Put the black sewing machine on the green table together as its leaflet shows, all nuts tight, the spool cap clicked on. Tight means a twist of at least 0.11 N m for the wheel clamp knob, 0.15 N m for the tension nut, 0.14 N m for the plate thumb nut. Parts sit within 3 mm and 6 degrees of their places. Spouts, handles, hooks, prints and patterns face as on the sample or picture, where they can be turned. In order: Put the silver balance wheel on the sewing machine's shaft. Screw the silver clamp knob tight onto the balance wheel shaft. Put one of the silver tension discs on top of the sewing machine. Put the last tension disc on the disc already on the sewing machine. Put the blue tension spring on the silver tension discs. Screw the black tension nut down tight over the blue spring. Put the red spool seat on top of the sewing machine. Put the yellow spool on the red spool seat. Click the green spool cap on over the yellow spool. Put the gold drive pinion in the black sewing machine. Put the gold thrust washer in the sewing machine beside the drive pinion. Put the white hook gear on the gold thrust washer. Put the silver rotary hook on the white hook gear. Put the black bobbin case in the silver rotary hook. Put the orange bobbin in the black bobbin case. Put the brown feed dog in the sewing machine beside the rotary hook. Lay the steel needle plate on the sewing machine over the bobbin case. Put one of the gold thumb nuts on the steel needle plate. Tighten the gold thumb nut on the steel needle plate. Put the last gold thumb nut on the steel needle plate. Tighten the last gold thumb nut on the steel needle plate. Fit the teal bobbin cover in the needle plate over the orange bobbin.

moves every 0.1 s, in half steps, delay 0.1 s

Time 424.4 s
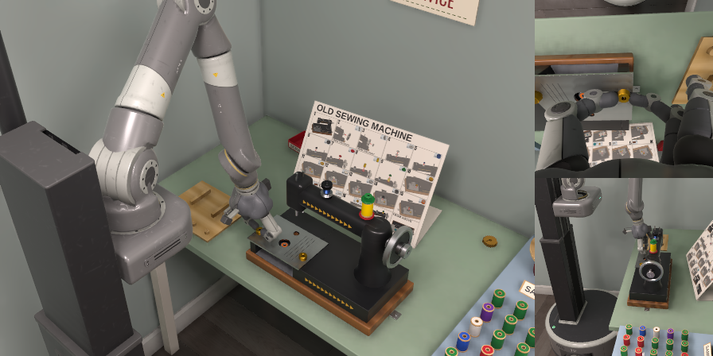C538 R492805590515598514434500575015t500480657i530606671m500518659r470600674e457642594

R500500500500536500500i500496502r500496501
R500498500500538500500
R500498500500538500500i500497501
R500500500500536500500
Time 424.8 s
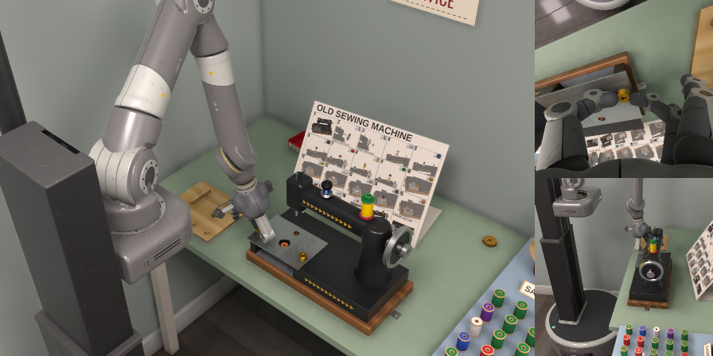C538 R492805590519598509458500591015t500479657i530600674m500518659r470594676e456641593

R500500500500536500500i500497501
R500498500500536500500i500497501
R500498500500536500500
R500500500500534500500
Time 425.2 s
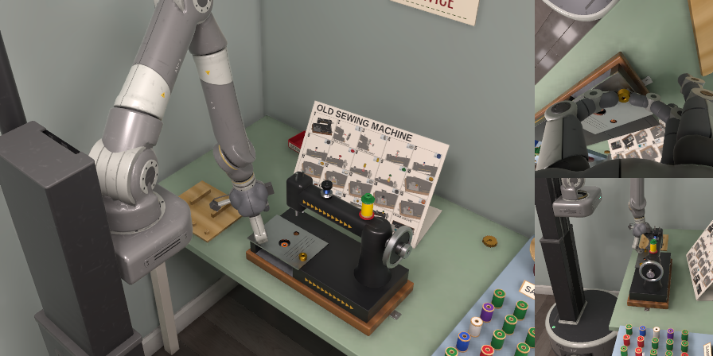C538 R492805589520598503485500599015t500479657i530596676m500518659r470594676e456641593

R500498500500520500500
hold
R500500500500502500500
hold
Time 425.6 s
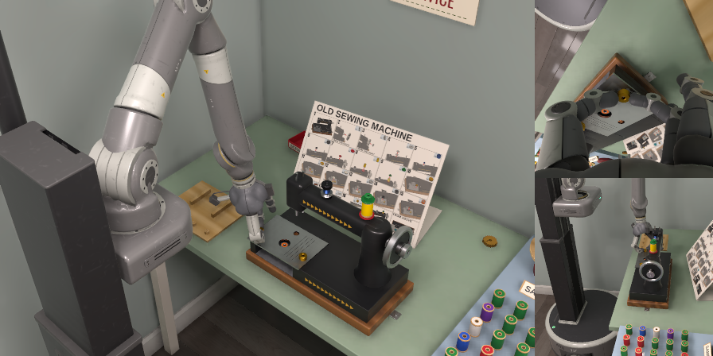C538 R492805589521598500501500600015t500479657i530595676m500518659r470594676e455641593

Rt500512494m500480489
Rt500504498m500493497
Rt500499500m500501500
Rt500498500m500502500
Rt500497500m500502500
Rt500497500m500502500
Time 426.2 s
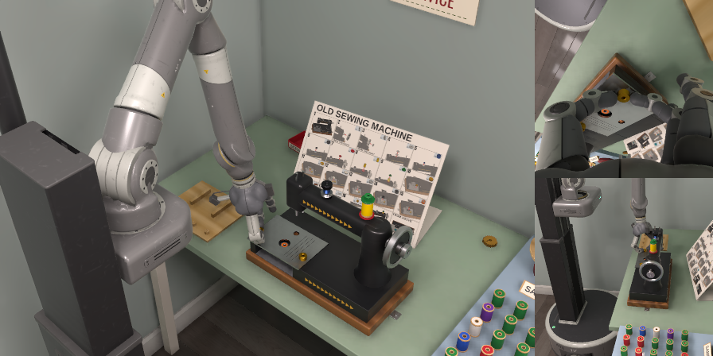C538 R492805589521598500502500600020t500477657i530595676m500520660r470594676e456641593

Rt500497500i500504498m500503500r500504498
hold
Rt500499500i500514492r500515492
Ri500520488r500519489
Rt500500501i500519488
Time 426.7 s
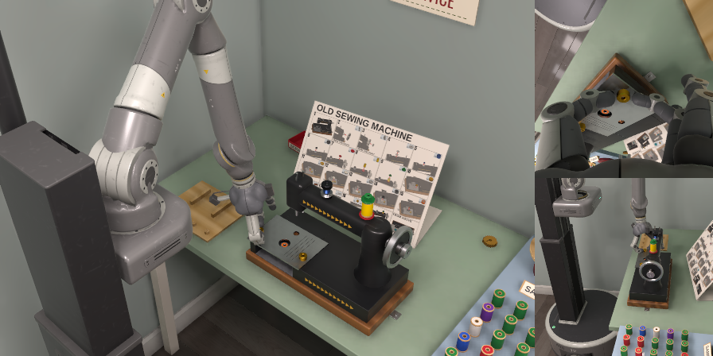C538 R492805589521598500502500600025t500474657i530604671m500523660r470604671e455641593

Ri500514490r500511492
Ri500508493r500509494
Ri500505496r500507495
Rr500505496
